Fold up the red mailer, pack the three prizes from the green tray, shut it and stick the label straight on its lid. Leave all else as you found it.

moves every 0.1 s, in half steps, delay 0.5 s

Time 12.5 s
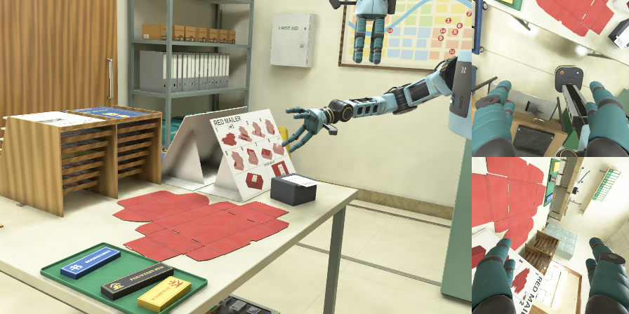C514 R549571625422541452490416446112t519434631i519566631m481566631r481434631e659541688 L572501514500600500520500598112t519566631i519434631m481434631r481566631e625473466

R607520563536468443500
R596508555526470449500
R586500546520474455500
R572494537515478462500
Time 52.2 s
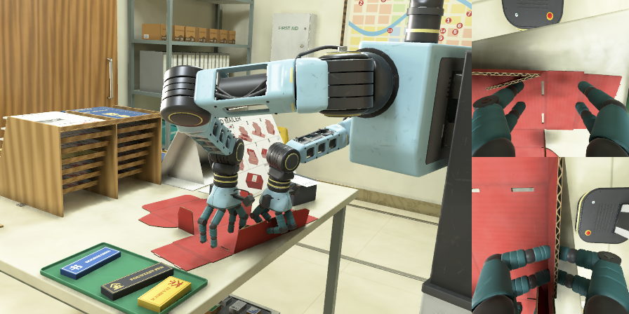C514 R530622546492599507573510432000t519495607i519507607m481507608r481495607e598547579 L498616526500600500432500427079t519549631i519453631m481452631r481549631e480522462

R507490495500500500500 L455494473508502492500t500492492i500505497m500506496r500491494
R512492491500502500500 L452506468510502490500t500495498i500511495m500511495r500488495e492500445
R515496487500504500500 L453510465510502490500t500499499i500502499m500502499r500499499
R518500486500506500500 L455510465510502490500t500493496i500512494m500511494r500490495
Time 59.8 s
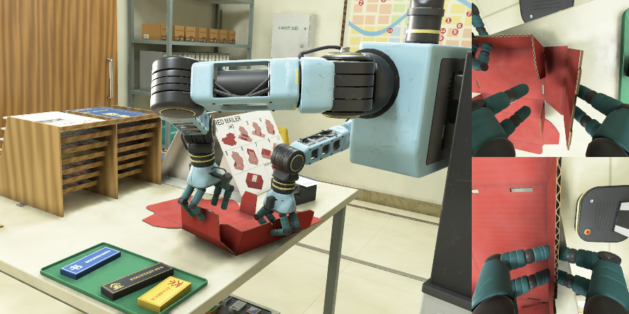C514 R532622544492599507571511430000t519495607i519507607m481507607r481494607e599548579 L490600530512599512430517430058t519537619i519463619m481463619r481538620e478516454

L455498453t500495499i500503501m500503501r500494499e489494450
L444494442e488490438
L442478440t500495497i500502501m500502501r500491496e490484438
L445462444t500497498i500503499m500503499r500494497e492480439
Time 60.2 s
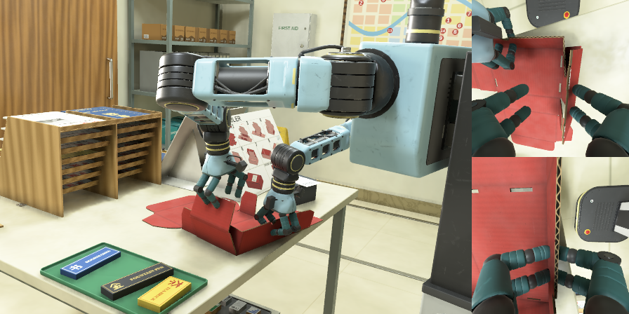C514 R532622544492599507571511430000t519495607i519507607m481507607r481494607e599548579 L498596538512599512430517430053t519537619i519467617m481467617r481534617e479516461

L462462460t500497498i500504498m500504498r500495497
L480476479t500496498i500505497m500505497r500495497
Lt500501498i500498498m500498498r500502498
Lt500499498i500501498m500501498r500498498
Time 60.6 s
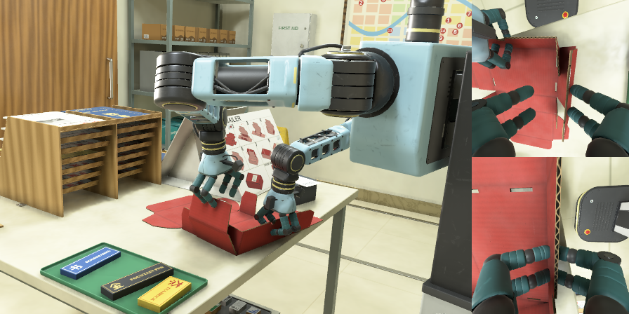C514 R532622544492599507571511430000t519495607i519507607m481507607r481494607e599548579 L493595533512598512430517430045t519533618i519471615m481471615r481532617e478515455

L500500500t500501498i500496499m500496499r500503499
Lt500497498i500503498m500503498r500497498
R500500500500500500500 Lt500491496i500511495m500511495r500490495
L502500500t500487493i500518490m500518490r500483490
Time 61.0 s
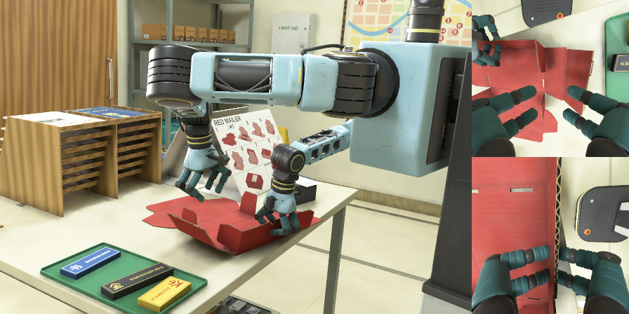C514 R532622544492599507571511430000t519495607i519507607m481507607r481494607e599548579 L486590525512598513430518430037t519529616i519475614m481475614r481525614e477512446

Lt500489493
Lt500494496i500507495m500507495r500492495
Lt500499499i500501500m500501500r500499500
R502502498 Lt500509503i500485506m500485506r500515506
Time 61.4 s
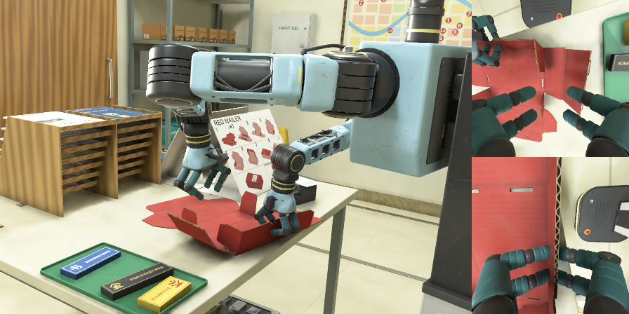C514 R532622544492599507571511430000t519495607i519507607m481507607r481494607e599548579 L485590525512598512430517430032t519526612i519477611m481477611r481523611e477512446

R502508498 L500498500t500512505i500482508m500482508r500518508
R502512498500500498500 L498500500i500485507m500485507r500515507
R502514498
hold
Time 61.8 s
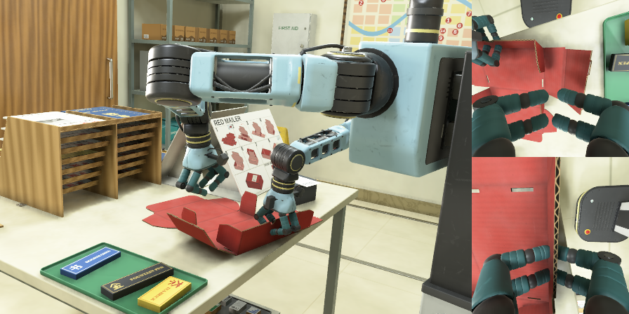C514 R532622544492599507571511430000t519495607i519507607m481507607r481494607e599548579 L485590525512599512430517430009t519516607i519490603m481490603r481510603e477512446

L500500500
R502512500t500510492i500485486m500484485r500515486
hold
Ri500485488m500485487r500514488 Lt500499499i500500499m500500499r500500499
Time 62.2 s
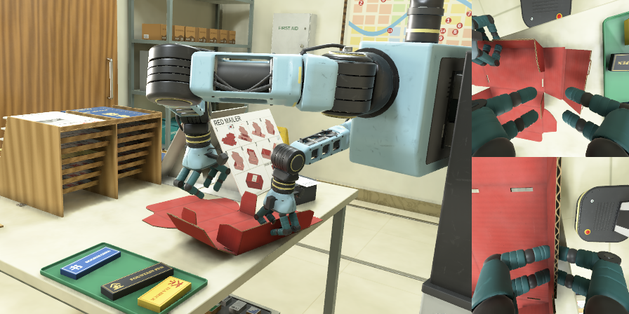C514 R532622544492599508571511430000t519495607i519507607m481507607r481494607e599548579 L485590525512599512430517430037t519527611i519474611m481474611r481526611e477512446

R502510500t500505497i500492494m500492494r500507495 L516504502501514506500t500497498i500502498m500502498r500498498
R502506500502502500500t500499500i500501500m500501500r500500501 L538514505500534516500
R500504500503502503500t500497500i500502500m500502500r500497500 L557522509500554525500t500499500i500501500m500501500r500499500
R500500502505502505500t500495501i500504500m500504500r500495501 L570526510500564529500t500497498i500506497m500506497r500494497
R500496502505500505500t500488501i500511500m500511500r500487501 L573526511500566529500t500500499i500501500m500500499r500499500
R502486500505500505500t500487502i500513501m500512501r500486502 L574526509499566531500t500496497i500505497m500505497r500495497e506496553
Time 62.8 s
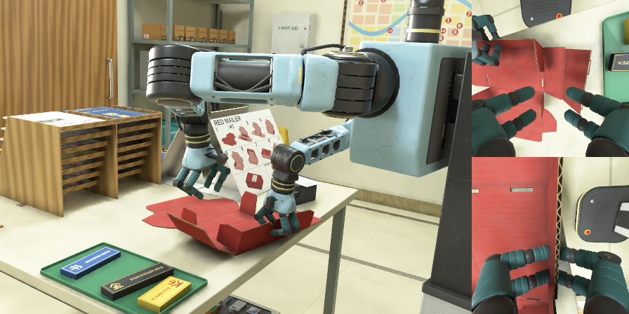C514 R532622544492599508571511430000t519495606i519507607m481507607r481494606e599548579 L485590525512599512429517431037t519526611i519473611m481473611r481527611e477512446

R505470497505500505500t500487502i500512502m500512501r500487502 L574526507501566531500t500501500i500499500m500499500r500501500e509496558
R508452492507500506500t500491502i500508502m500509502r500491502 L574524507501566531500t500501501e514498563
R516434491507504506500 L574524509501566531500e516500563
R524424493505510505500t500499500i500501500m500501500r500498500 L574526509499566531500e519502568
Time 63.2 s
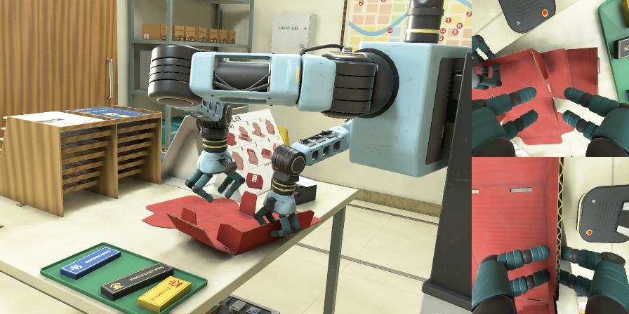C514 R532623544490599510570514430008t519489607i519513607m481512608r481489607e599548579 L495594527501599510409505458030t519523609i519477609m481477609r481523609e477512452

R537426507501530504500t500490509i500511509m500511509r500488509 L572526508500566529500e525504569
R553440520495550503500t500482519i500524522m500523522r500476522 L572526506500566529500
R571460541489574502500t500481519i500522520m500522520 L572526506500566529500
R582478556486594499500 L574528507501566531500t500499500i500501500m500501500r500499500
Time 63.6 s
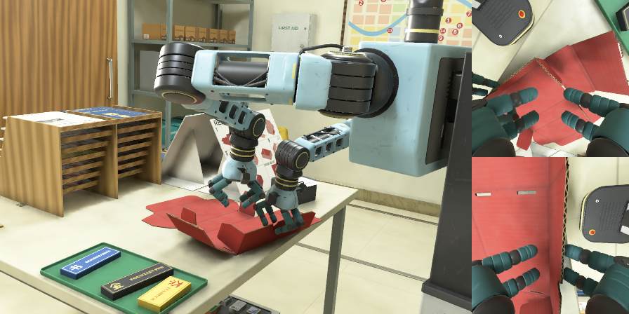C514 R532617544487598513570518431032t519476609i519524609m481524609r481477609e600547580 L505598528489599512401490490031t519524609i519477609m481477609r481523609e478512459

R590488566484606498500t500493505 L568530509502562529500t500498499i500503499m500503499r500497499
R593490570482610498500 L557536511500556525500t500493496i500510495m500510495r500490495
R595492571482610498500 L538544513500544518500t500497498i500504498m500504498r500496498
R595492571482612498500 L517554514501530515500t500493497i500510495m500509495r500490495
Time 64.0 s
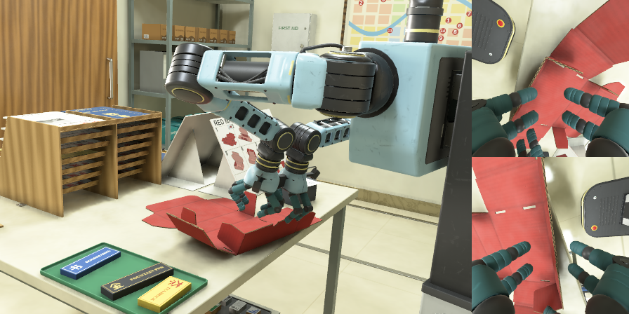C514 R540605546487598515551519416068t519459626i519543627m481543628r481457627e607544585 L518603530477595519409471531032t519524609i519476609m481476609r481524609e484513473

R595492569482612498500 L500564518500518508500t500499501i500501501m500501501r500499501
R593492570484612498500 L485570521t500496498i500506498m500506498r500494498
R575494556486588497500 L483558519t500497502i500501504m500501504r500499504e510544502
R546496533492554498500 Li500502503m500502503r500498503
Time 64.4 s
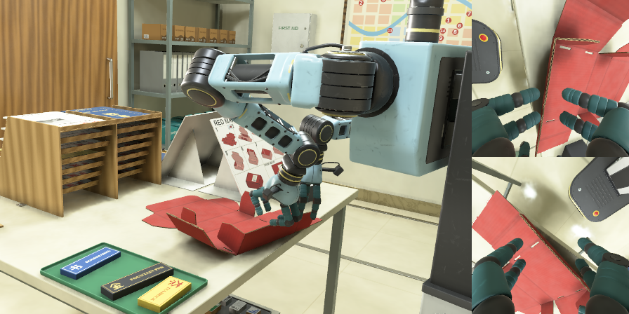C514 R553603556494599511501511401080t519452631i519548631m481548631r481452631e619544588 L527607532471592527428460556022t519520607i519481607m481481607r481519607e489515481

L494514501t500497502i500502503m500502503r500498503
Lt500496501i500504502m500504502r500496502
Lt500495501i500504501m500504501r500496501
Lt500495500i500505500m500505500r500495500
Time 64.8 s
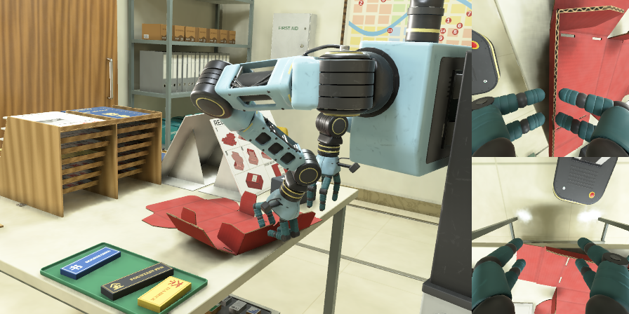C514 R570602569499600501437501423080t519451631i519548631m481548631r481451631e643538589 L527619536469590530437457564013t519516607i519487606m481487606r481513606e493522487

Lt500495500i500505500m500505500r500495500
Lt500495500i500505500m500505500r500497500
Lt500497497i500505496m500504496r500495496
Lt500493493i500511489m500511490r500488489
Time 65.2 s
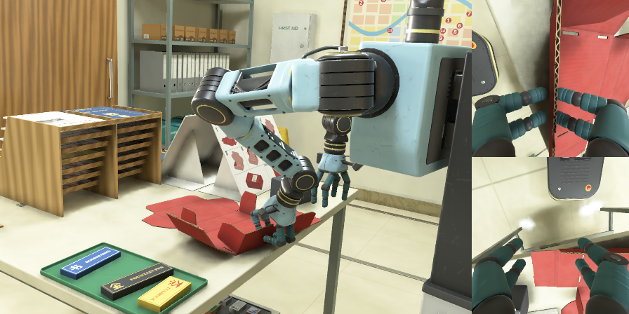C514 R572602570500600500429500429080t519451631i519548631m481548631r481451631e646537589 L526621536469590530436457564005t519511609i519490609m481489609r481510609e493524486

Lt500489489i500517482m500516483r500483483
Lm500516484r500483483
L500498498i500516485r500484485
Lm500515486
hold
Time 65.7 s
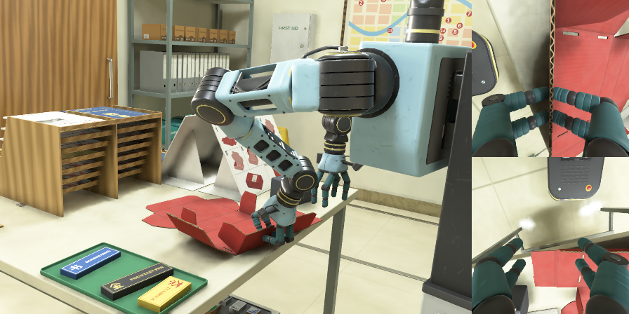C514 R572602570500600500429500429080t519451631i519548631m481548631r481451631e646537589 L526621536469590530436457564000t519508609i519493610m481493609r481508609e493524486

hold
hold
L499498496
hold
R499498496
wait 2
L500500498
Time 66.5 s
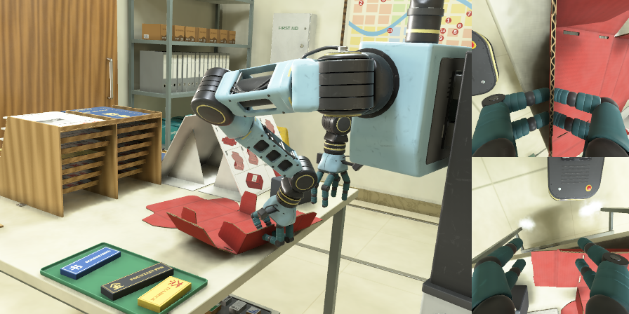C514 R572602570500600500429500429080t519451631i519548631m481548631r481451631e646537589 L526621536469590530436457564000t519507607i519494608m481494607r481506608e493524486

R500500498
L498504498494500492500
R500506498 L496508499485498486500
R501532496 L494508501477498476500
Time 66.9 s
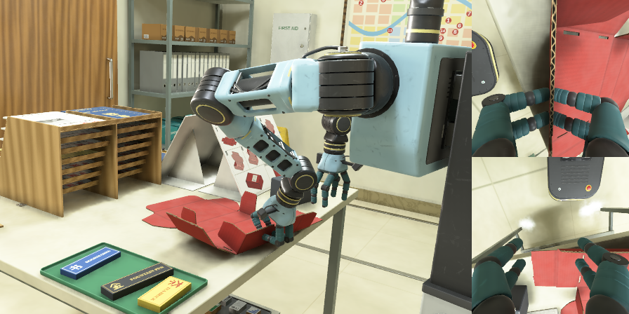C514 R572602570500600500429500429080t519451631i519548631m481548631r481451631e646537589 L526621536469590530436457564000t519507607i519494608m481494607r481506608e493524486

R499560496 L493506505472498471500
R499582496500498500500 L490506506470498469500
R496584501 L490506508472500469500
R484562517 L492506506479500477500
R470528532e472508504 Lt500491493r500485487
